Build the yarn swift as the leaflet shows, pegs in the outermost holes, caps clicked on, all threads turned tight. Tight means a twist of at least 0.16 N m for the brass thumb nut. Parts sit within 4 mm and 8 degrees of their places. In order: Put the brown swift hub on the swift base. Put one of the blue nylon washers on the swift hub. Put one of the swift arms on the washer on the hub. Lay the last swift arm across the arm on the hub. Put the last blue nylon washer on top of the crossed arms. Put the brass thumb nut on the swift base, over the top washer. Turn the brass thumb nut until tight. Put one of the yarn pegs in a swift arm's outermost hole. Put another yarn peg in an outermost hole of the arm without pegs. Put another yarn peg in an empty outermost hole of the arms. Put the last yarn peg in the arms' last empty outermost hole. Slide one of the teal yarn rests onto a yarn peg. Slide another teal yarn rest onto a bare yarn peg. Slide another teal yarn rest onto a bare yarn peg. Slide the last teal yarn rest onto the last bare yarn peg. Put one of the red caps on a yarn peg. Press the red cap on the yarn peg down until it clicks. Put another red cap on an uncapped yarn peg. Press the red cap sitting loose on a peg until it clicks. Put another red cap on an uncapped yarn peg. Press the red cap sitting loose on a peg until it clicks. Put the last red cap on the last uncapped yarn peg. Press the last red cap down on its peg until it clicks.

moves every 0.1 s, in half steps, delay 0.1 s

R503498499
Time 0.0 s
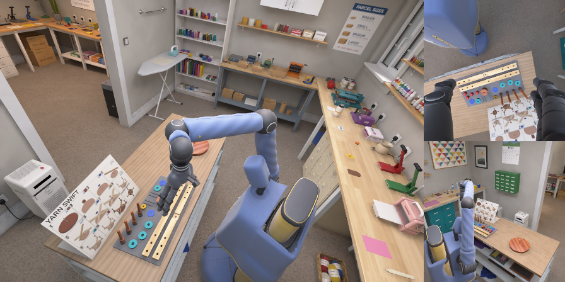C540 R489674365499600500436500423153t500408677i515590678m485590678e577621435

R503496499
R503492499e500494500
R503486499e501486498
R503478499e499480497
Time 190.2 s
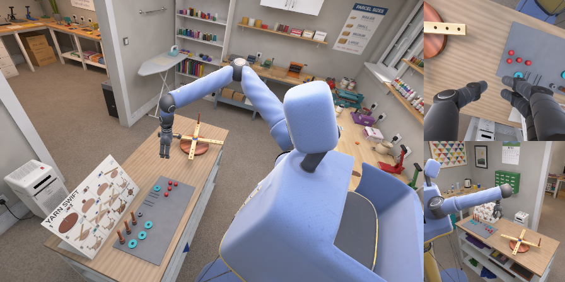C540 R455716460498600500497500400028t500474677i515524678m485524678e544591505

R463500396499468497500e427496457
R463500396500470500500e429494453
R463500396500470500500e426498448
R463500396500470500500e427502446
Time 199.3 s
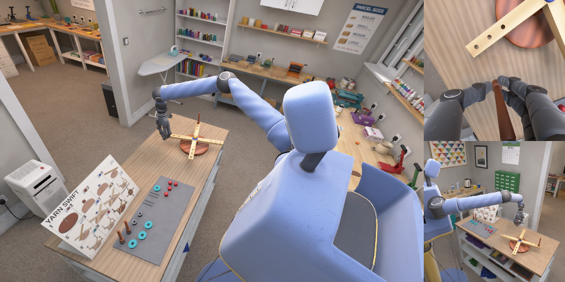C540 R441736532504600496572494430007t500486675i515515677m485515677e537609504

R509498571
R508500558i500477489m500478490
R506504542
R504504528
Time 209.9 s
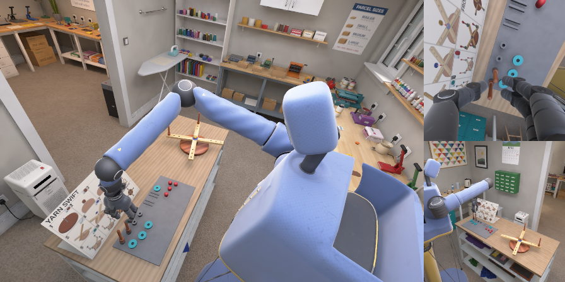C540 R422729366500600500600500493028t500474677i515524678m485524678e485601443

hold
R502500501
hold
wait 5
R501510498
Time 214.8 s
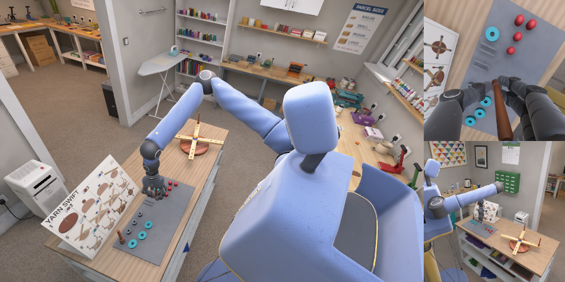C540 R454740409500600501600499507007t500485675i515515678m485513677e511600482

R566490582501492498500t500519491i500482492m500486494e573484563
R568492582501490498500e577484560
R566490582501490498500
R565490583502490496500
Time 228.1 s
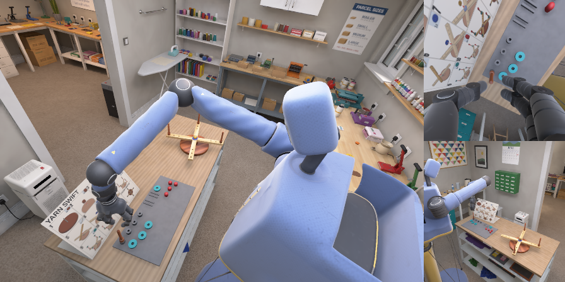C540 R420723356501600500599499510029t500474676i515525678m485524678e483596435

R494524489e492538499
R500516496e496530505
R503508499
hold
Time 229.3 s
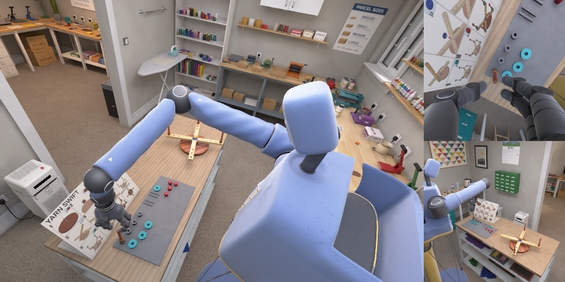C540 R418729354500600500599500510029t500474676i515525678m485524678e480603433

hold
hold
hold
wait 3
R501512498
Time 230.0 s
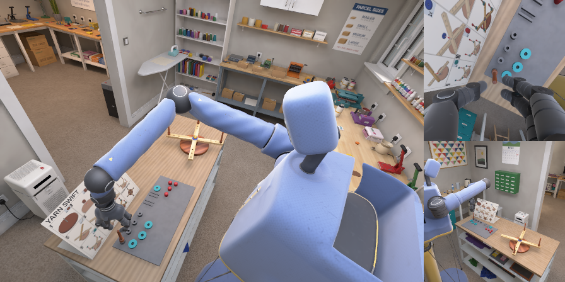C540 R419729354500600500599500510029t500474676i515525678m485524678e481603433

R498528495
R499548493
R498564495
R499580497
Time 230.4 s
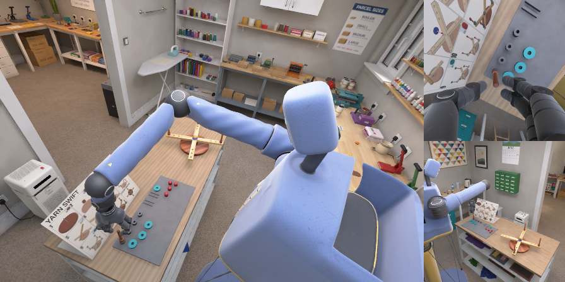C540 R418739353500600500599500510029t500474676i515525678m485524678e479611431

R503586499
R503576499
R503560499
R503542499
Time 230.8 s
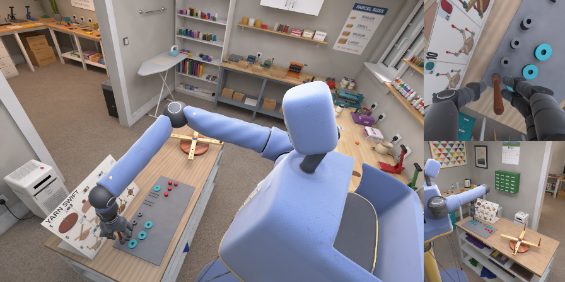C540 R418757353500600500599500510029t500474676i515525678m485524678e477622429

R503524499
R503510499
hold
hold
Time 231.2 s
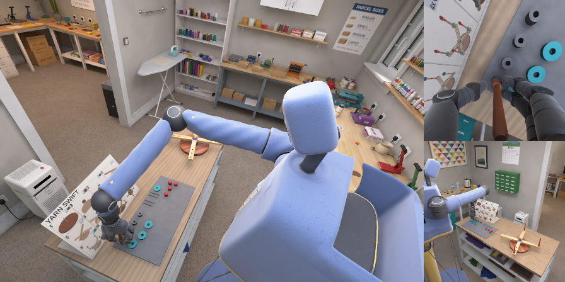C540 R418760353500600500599500510029t500474676i515525678m485524678e477625428

Rt500503500i500496500m500496500
Rt500511500i500488500m500489500
Rt500511500i500489500
Rt500507498i500494498m500494498
Rt500514493i500488495m500489495
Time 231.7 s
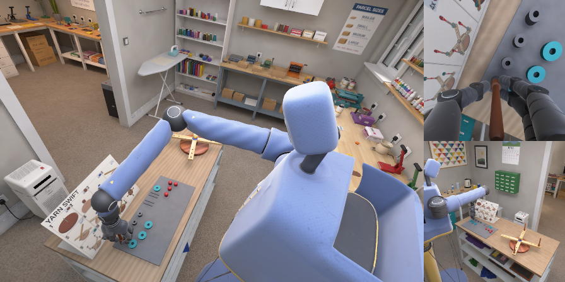C540 R418760353500600500599500510012t500482677i515517679m485516678e477625428

Rt500522489i500482492m500484493
Ri500482492
Rt500516492i500484493m500489495
hold
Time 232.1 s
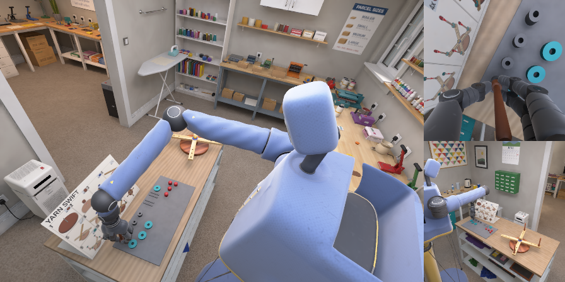C540 R418760353500600500599500510008t500485675i515516678m485513676e477625428

hold
R502486501m500490496
R502472501e501478503
R502462501
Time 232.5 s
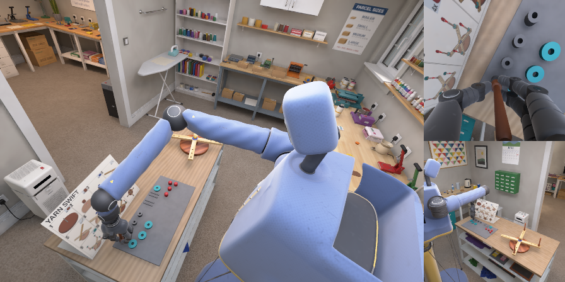C540 R418758353500600500599500510008t500485675i515516677m485513676e477623429

R504454506
R517448527
R529444549
R542456572t500517492i500483492m500489495
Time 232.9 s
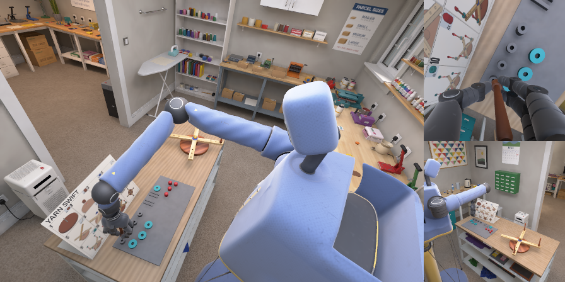C540 R421747359499600500599501510008t500485675i515516677m485513676e480614436

R551470586499500497500t500520490i500480491m500486494
R555480592t500523488i500478490m500484493
R556486595t500524487i500477489m500483492e550480584
R555492592t500523489i500477490m500484493e549480575
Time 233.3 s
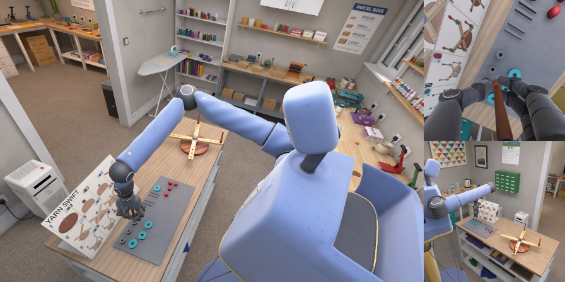C540 R432742379500600500599500510007t500485674i515516677m485513676e490609456

R555492592502500496500t500524488m500483493
R556492590t500519491i500480491m500487495
R553492591t500518492i500481492m500488496
R552492593t500516493i500482493m500489496
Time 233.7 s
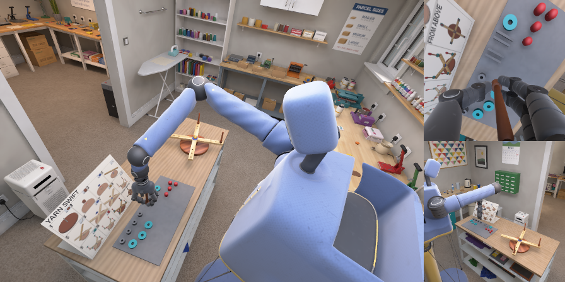C540 R444741400501600500599499510007t500485674i515516677m485513676e503605474

R554492594502500496500
R555492592t500517493e565486562
R553492591e570486562
R553492591501500498500e574486561
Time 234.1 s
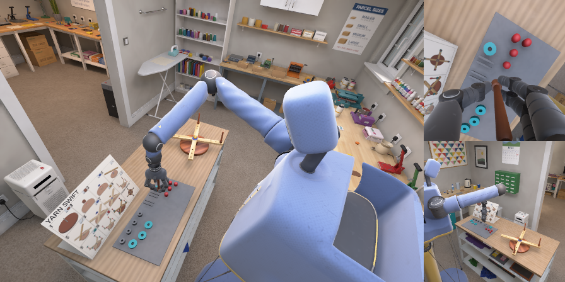C540 R455740421502600500599498510008t500485675i515516678m485513677e518602489

R553492591e578484558
R555492592
R555492592502500496500
R551490591
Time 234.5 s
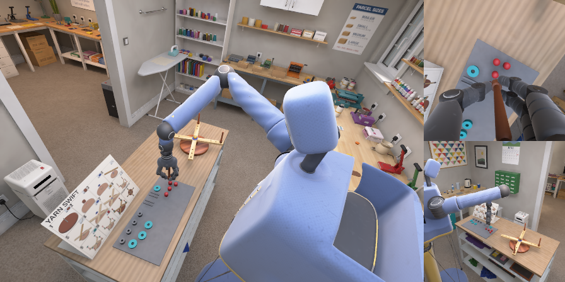C540 R465739440503600500599497510008t500485675i515516678m485513677e531599499

R552492589e579492544
R554492590501500498500e581492540
R553490591e580490536
R553490591501500498500e576492530
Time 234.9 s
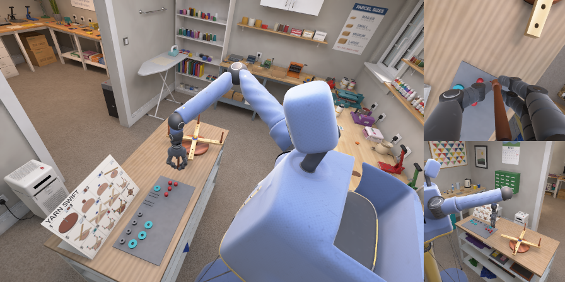C540 R478737464504600500599496510008t500485675i515516678m485513677e554596511

R551492586e574494526
R549494581501500498500
R543494574e569520527
R537498561e563538526
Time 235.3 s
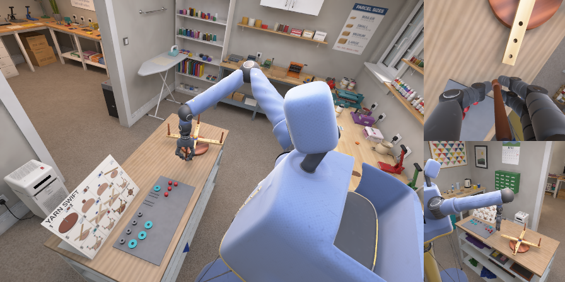C540 R488736482505600500599495511008t500485675i515516678m485513677e571596517

R531502550t500518491i500480491m500488495e549528518
R521504537t500518492i500481492m500489496e528518510
R514506523t500517492
R507506509
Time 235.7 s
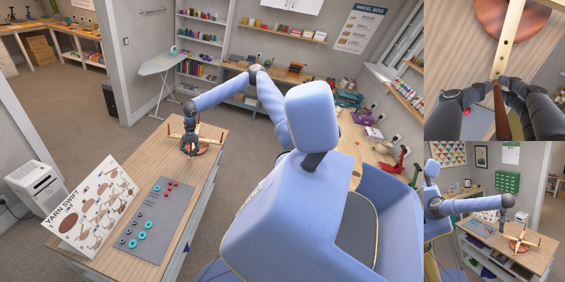C540 R493737491505600500599495511007t500485675i515516678m485513677e578600520

R504506502
hold
R502498496501502498500
hold
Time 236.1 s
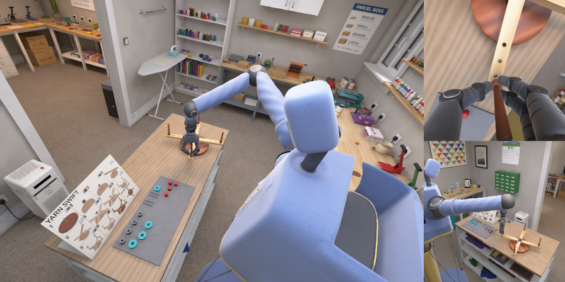C540 R494739492505600500599495510007t500485675i515516678m485513677e579601521

hold
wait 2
R499496497
R497496497
hold
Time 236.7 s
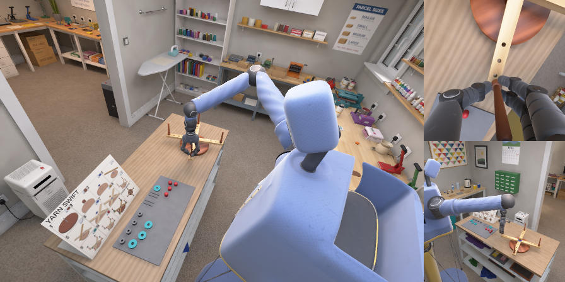C540 R494739492506600500599494510007t500485675i515516678m485513677e578601521

hold
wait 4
R501500498
R500502500
R502508505501500503500
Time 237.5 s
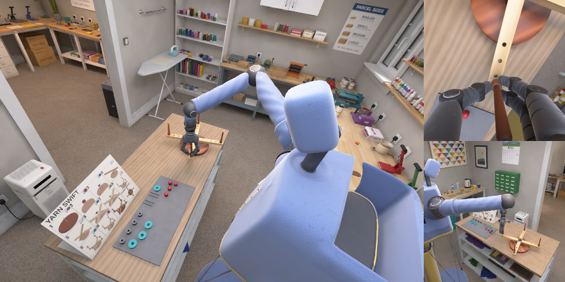C540 R493739492506600500599494510007t500485675i515516678m485513677e578601521

R503510508
R502508505
R499504502
R501504498502498501500
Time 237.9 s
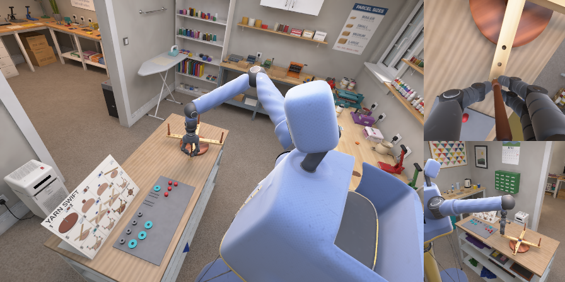C540 R494741494505600501599495510007t500485675i515516678m485513677e579602521

R502504496
R500504496
R499506497
R500508496504500500500
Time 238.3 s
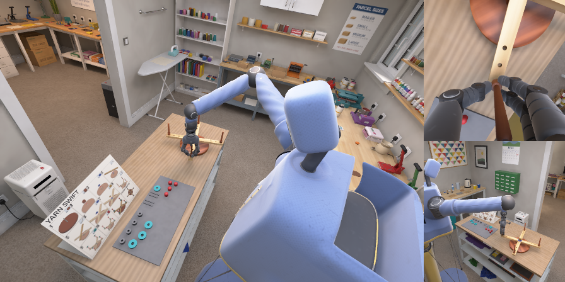C540 R494743494504600501599496511007t500485675i515516678m485513677e579603521

R500508494506500500500
R500508494506500500500
R502510496504500500500e495524502
R500512496504500500500e497530503
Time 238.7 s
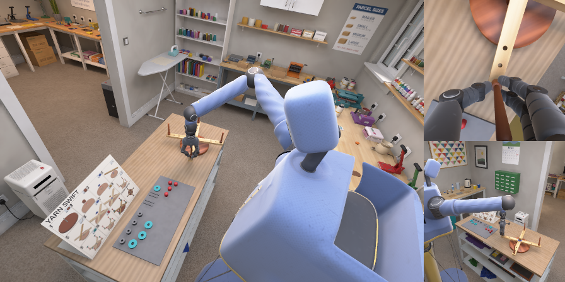C540 R494745494504600505599495510007t500485675i515516678m485513677e577604521

R500514496506500500500t500518492i500479490e497532503
Rt500521490i500477489m500486494e497526503
R502504496t500524488i500475488m500484493
Rt500525487i500474487m500483492
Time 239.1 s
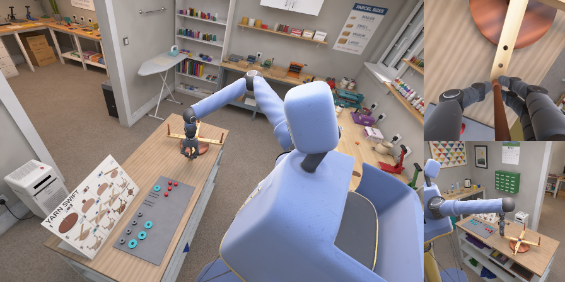C540 R493747494504600508599495510007t500485675i515516677m485512677e576609521

hold
Rm500484493
R502506496
R502512496
R501514498501500498500
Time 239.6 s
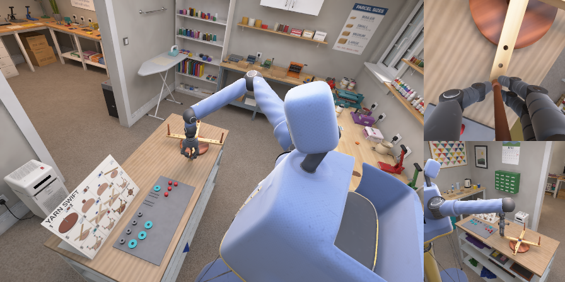C540 R494748494504600508599495510007t500485675i515516677m485512676e576610521

R501516498
R501516498
R502514496
hold
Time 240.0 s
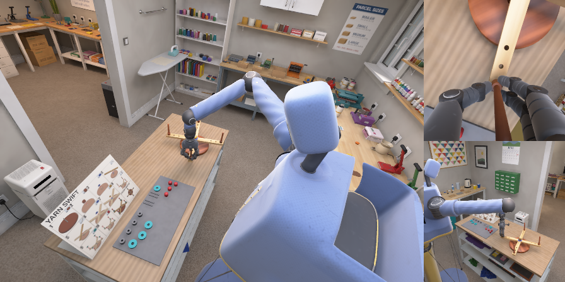C540 R493750494505599509599494510007t500485675i515516677m485512676e575611521

hold
hold
R502510496
Rt500518492i500480491m500488495
R502504496497500501500t500506498i500493498m500496499
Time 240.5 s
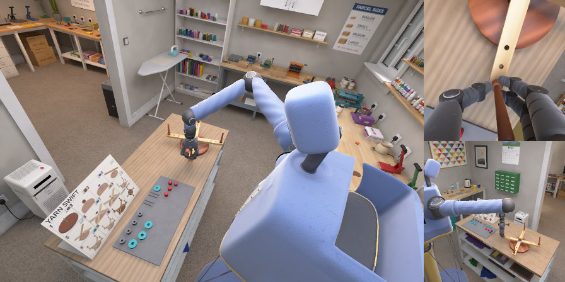C540 R493750494505599509599494510006t500486674i515516677m485512676e575611521

R503496497t500499500i500501500m500501500
R503492497496500500500t500498500i500502500m500502500
R502488496494500500500t500497500i500503500m500503500
R501484498493502501500t500497500i500503500m500504500
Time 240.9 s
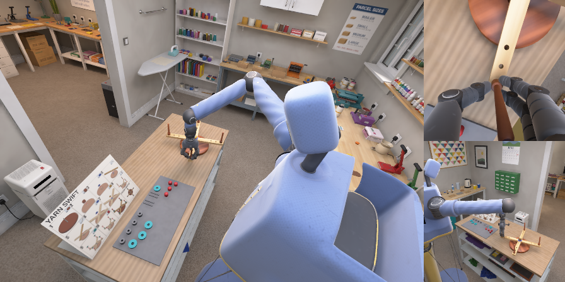C540 R494749494505600507599495510011t500483675i515519678m485513676e577611522

R501484498493500501500t500493501i500504500m500509501
R501488498t500493501i500505500
Rt500496501i500505500m500506501
R500490496t500498501i500503501
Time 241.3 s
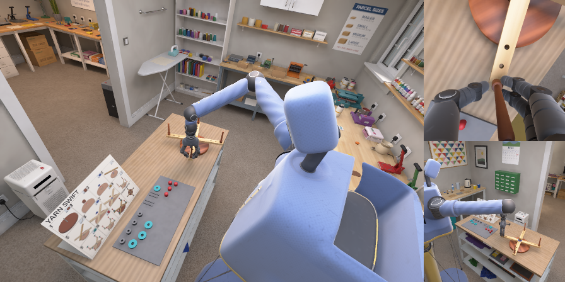C540 R494747494504600502599496511025t500476676i515524678m485522677e580610522

R502482496i500500501
R501472498
R501468498i500498500
R501470498
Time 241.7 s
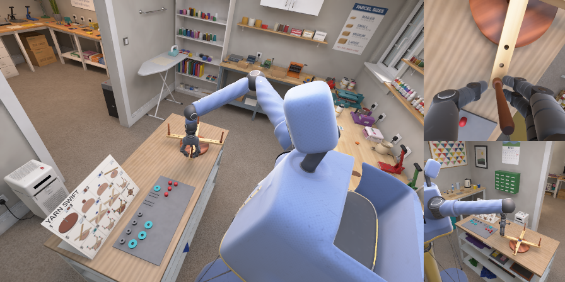C540 R494744494504600502599496511027t500475676i515525678m485523678e581608522

R499478497
R499488497
hold
hold
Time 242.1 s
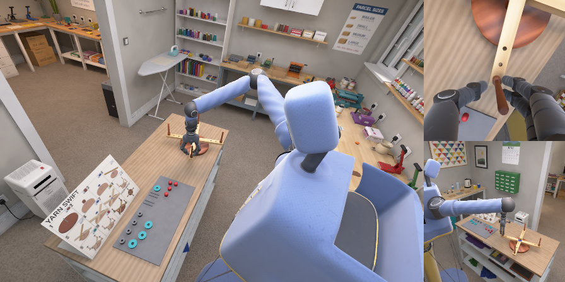C540 R494739494504600502599496511027t500475676i515524678m485523678e582606522

Rt500496502i500503501m500504502
Rt500481506i500519505m500520506
Rt500462506i500537505m500540506
Rt500447500i500554500m500556499
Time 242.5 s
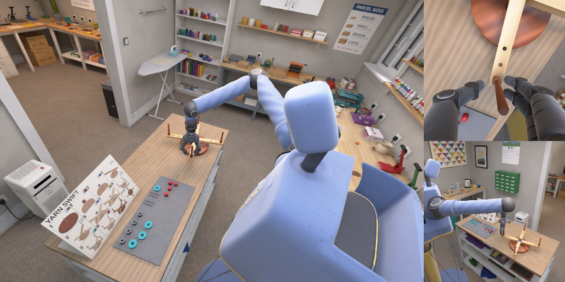C540 R494740494504600502599496511050t500463681i515535682m485536682e582606522

Rt500455495i500548494
Ri500530494m500529494
Rt500485495i500513496m500513496
hold
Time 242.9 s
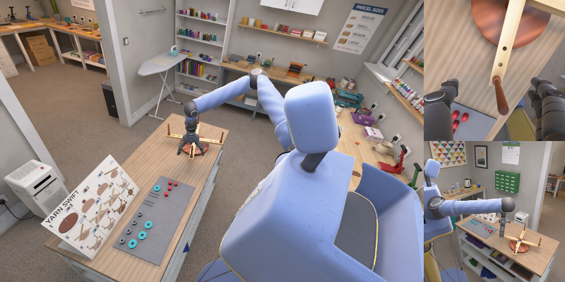C540 R494740494504600502599496511153t500411678i515589678m485589679e582606522

hold
R500486496t500509500i500492500m500492500
R498474490t500513501i500488500m500488500
R494466478t500512500i500489500m500489500e493480495
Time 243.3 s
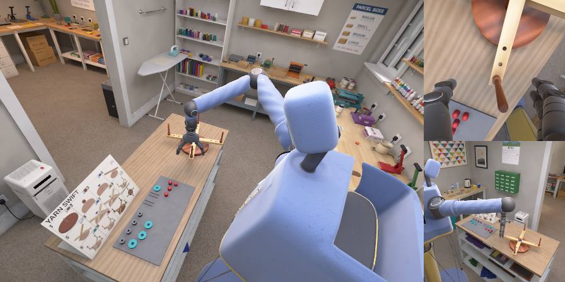C540 R493737494504600502599496510144t500416677i515582679m485582679e582605522

R487464464t500509499i500489499m500490499
R476474442500498500500t500507500i500489500m500489500
R470490427500496500500t500506500i500489500m500489500
R467504419500496500500t500506500i500488500m500488500
